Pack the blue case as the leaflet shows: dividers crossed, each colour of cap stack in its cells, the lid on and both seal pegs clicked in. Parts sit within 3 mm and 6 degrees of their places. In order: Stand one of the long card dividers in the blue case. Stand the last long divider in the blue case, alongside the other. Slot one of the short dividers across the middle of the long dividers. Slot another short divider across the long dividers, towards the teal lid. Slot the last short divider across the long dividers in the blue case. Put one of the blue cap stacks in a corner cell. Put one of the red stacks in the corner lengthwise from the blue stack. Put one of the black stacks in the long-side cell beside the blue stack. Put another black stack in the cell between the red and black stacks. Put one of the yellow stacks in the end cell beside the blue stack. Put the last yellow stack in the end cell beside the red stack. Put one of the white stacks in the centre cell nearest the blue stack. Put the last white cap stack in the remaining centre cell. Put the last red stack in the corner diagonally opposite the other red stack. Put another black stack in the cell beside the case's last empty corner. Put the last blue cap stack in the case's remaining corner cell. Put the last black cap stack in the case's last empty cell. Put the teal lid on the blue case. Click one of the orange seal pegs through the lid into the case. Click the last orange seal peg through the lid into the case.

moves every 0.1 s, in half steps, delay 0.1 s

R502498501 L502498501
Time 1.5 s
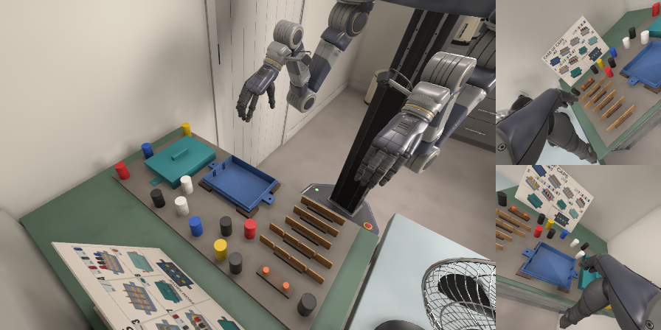C544 R510603419500600500425500434096t515488623i521606624m504606625r487607622l472604602e555616468 L576599353500600500575500567096t515512623i521394624m504394625r487393622l472396602e628616384

hold
Li501500500r500511501l500502501
Li502500500m501500500r500542494l502524507
Li502500500m502500500r502563467l506554496
Lr503548448l507560467
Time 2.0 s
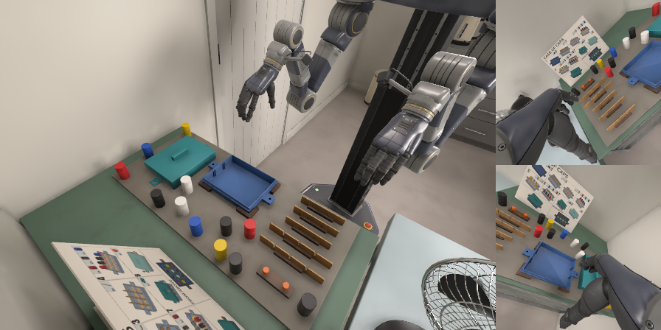C544 R510603419500600500425500434096t515488623i521606624m504606625r487607622l472604602e555616468 L577599353500600500575500567096t515512623i523395624m505394625r487426619l473413608e628616384

Ll505536455
Ll501509467
Ll500499486
Lr500500498l500499496
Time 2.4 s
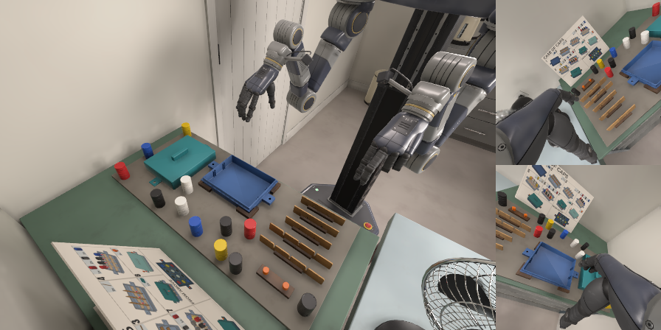C544 R510603419500600500425500434096t515488623i521606624m504606625r487607622l472604602e555616468 L577599353500600500575500567096t515512623i523394624m506394625r490460570l479462564e628616384

R502506501 L502506501r500500496l500499497
R502520501e502518501 L502520501r500500498e502520501
R502534501e500536500 L502534501r500500498e500536500
R500542500e498542499 L502542500e500542498
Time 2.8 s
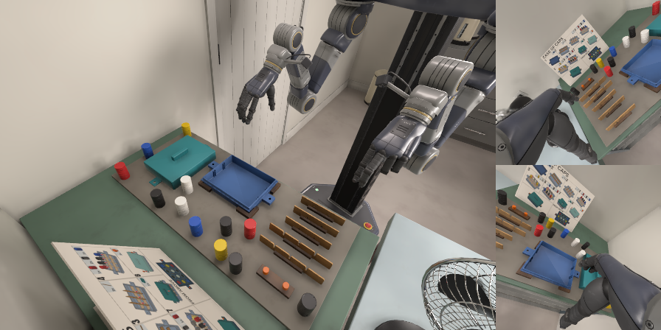C544 R510606419500600500425500434096t515488623i521606624m504606625r487607622l472604602e556618468 L577602353500600500575500567096t515512623i523394624m506394625r490460567l478461560e628617385

R500538500e498540499 L500538500e498540499
R502526501e493532496 L500528502e495532497
R502510501 L502512501
hold
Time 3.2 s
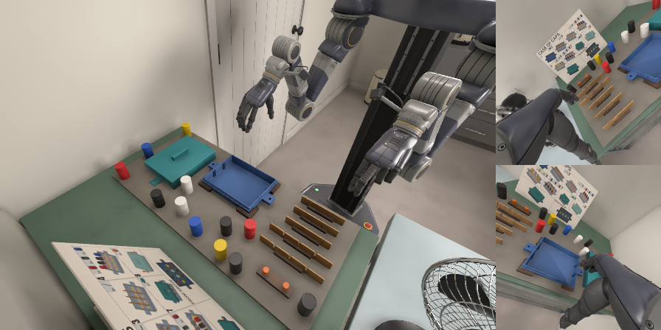C544 R510613419500600500425500434096t515488623i521606624m504606625r487607622l472604602e555626468 L576610353500600500575500567096t515512623i523394624m506394625r490460567l478461560e628626384

hold
hold
hold
R502500501
R506498501 B501499501
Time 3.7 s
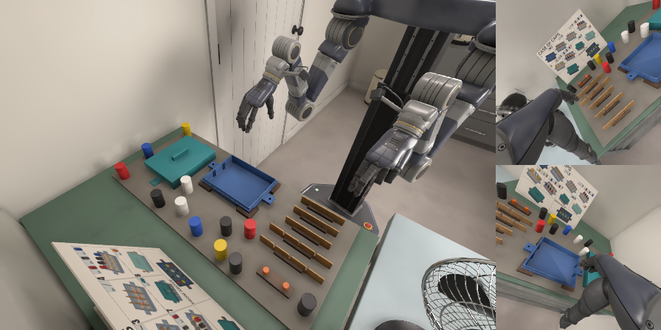C544 R510613419500600500425500434096t515488623i521606624m504606625r487607622l472604602e555626468 L576609353500600500575500567096t515512623i523394624m506394625r490460567l478461560e628626384

R511498502 B502496502
R513500503500502500500 B504494503
R515500505 B505492504
R520500506500502500500 B506490505
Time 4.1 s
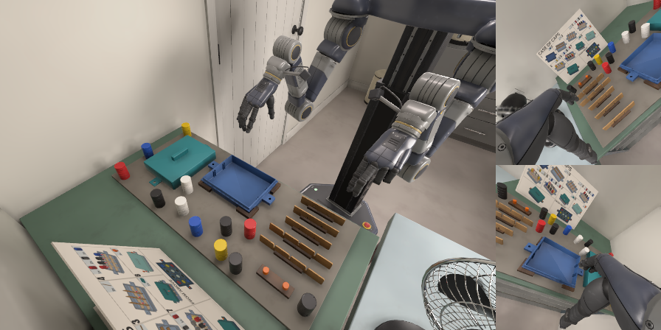C544 R511613419500600500425500434096t515488623i521606624m504606625r487607622l472604602e554627468 L575609353500600500574500567096t515512623i523394624m506394625r490460567l478461560e627626385

R524500505500502500500 B507489506
R524498507500502500500 B508488507
R526498504500504500500 L502498501 B508488507
R526500504 B508488507
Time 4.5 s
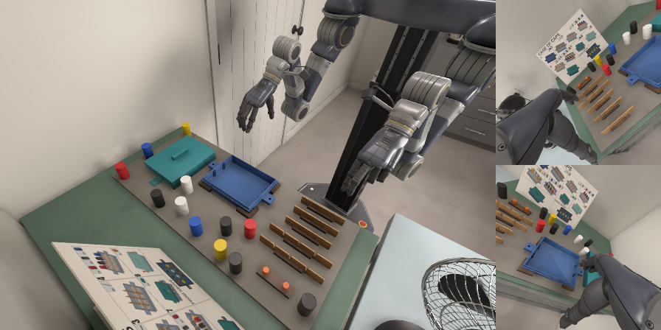C544 R510613419500600500425500434096t515488623i521606624m504606625r487607622l472604602e551628469 L572610353500600500573500568096t515512623i523394624m506394625r490460567l478461560e623626386

R526500504500502500500 B508488507
R524498505500502500500 B507489507
R522498505500502500500 B506490505
R519498504 B505492504
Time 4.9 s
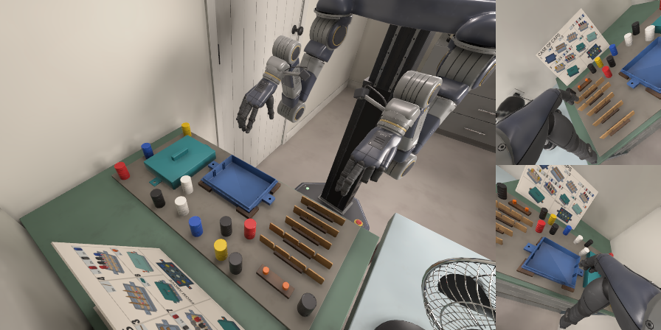C544 R510613419500600500425500433096t515488623i521606624m504606625r487607622l472604602e547629469 L568609354500600500571500570096t515512623i523394624m506394625r490460567l478461560e618626387

R515498503 B504494503
B502497502
hold
R504500501500502500500
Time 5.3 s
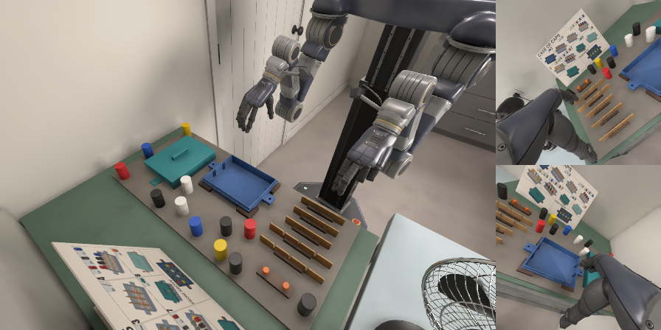C544 R510613419500600500426500433096t515488623i521606624m504606625r487607622l472604602e545629469 L566609354500600500571500570096t515512623i523394624m506394625r490460567l478461560e616626388

hold
R502500500500500500500
hold
hold
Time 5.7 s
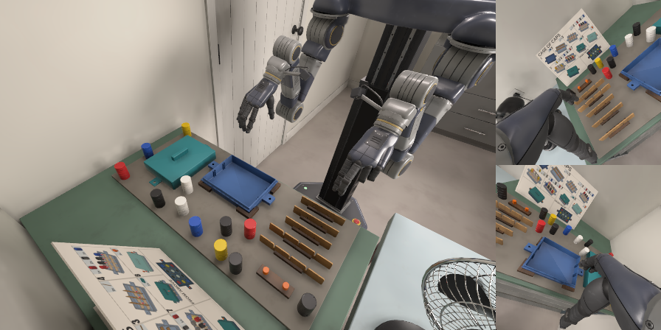C544 R511613419500600500425500434096t515488623i521606624m504606625r487607622l472604602e545629469 L566609354500600500571500570096t515512623i523394624m506394625r490460567l478461560e616626388

hold
hold
R504498501 B501499501
R509498502 B502497502
R511500504 B503495503
